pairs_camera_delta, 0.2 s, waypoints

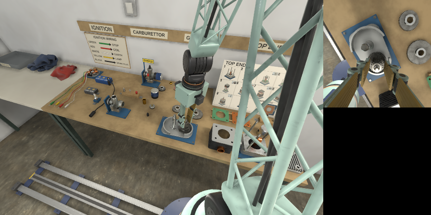R 128 72 734, 0 70 71, 79 -44 43, 42. Base. Camera 669, 0 -70 -71

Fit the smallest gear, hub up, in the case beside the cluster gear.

position x=+0 y=-2 z=-3 | base forward=+0 left=+0 turn_left=+0.0
